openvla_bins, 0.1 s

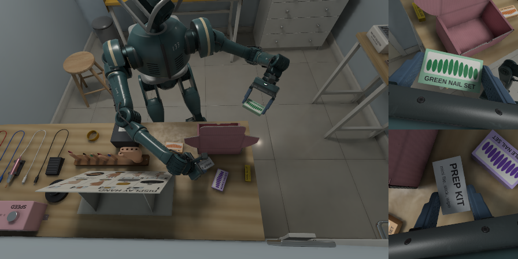R 29 170 880, 45 20 87, 53 72 -44, 45. L 275 -106 887, -43 85 32, -77 -52 36, 92. Base. Camera 892, -5 -49 -87

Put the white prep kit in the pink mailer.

124 124 120 128 129 130 97 124 131 128 131 127 124 208 128 128 128
